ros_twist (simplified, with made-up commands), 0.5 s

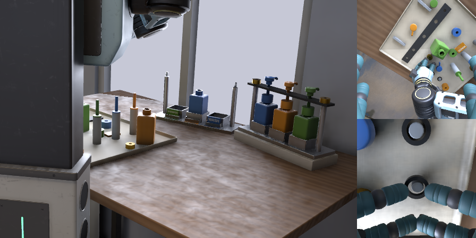R 302 121 7, 0 0 -100, -79 61 0, 13, tips 19 -15 108, 19 15 108, -19 6 108, -19 -6 108. L 472 147 362, 0 0 -100, 0 -100 0, 112, tips 19 66 131, 19 -66 131, -19 -66 131, -19 66 131. Base. Camera -1013 -354 478, 96 7 -28, 9 -99 6

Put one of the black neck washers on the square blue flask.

right_twist: {linear: {x: 0.080, y: -0.101, z: 0.158}, angular: {x: 0.00, y: 0.02, z: 0.02}}
right_gripper: {position: 0.000}
right_thumb: {thumb_x: 0.000, thumb_y: 0.000, thumb_z: 0.000}
right_index: {index_x: 0.000, index_y: 0.000, index_z: 0.000}
right_middle: {middle_x: 0.000, middle_y: 0.000, middle_z: 0.000}
right_ring: {ring_x: 0.000, ring_y: 0.000, ring_z: 0.000}
left_twist: {linear: {x: 0.000, y: 0.000, z: 0.000}, angular: {x: 0.00, y: 0.00, z: 0.00}}
left_gripper: {position: 0.112}
left_thumb: {thumb_x: 0.000, thumb_y: 0.000, thumb_z: 0.000}
left_index: {index_x: 0.000, index_y: 0.000, index_z: 0.000}
left_middle: {middle_x: 0.000, middle_y: 0.000, middle_z: 0.000}
left_ring: {ring_x: 0.000, ring_y: 0.000, ring_z: 0.000}
cmd_vel: {linear: {x: 0.000, y: 0.000}, angular: {z: 0.000}}
